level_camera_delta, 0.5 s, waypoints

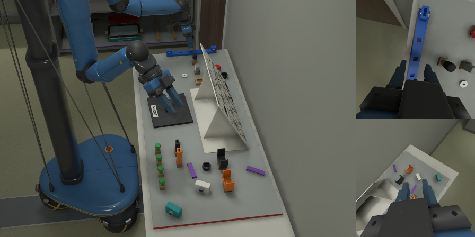R -6 968 1058, 55 73 -39, -58 0 -82, 33. L 66 1265 1886, 20 98 2, 13 0 -99, 46. Base. Camera 1348, 0 70 72, 100 0 0

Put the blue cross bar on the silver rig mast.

R500500500 L510555501501500500500 B500500500
